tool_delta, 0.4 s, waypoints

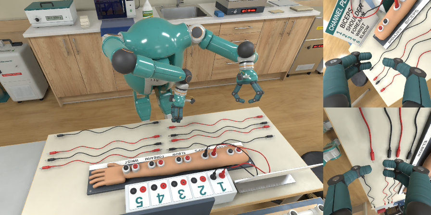R 53 714 705, -19 95 -25, 15 -22 -96, 22, tips 0 -20 129, 12 19 131, -12 19 130. L 372 567 656, 5 80 -60, -69 46 56, 21, tips 0 20 129, 12 -19 130, -12 -19 130. Base. Camera 780, -1 67 74, 100 1 0

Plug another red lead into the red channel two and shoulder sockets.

R500500500500500500499t500500500i500500500m500500500 L356508524477472546501t500501500i500500500m500499500 B500500500
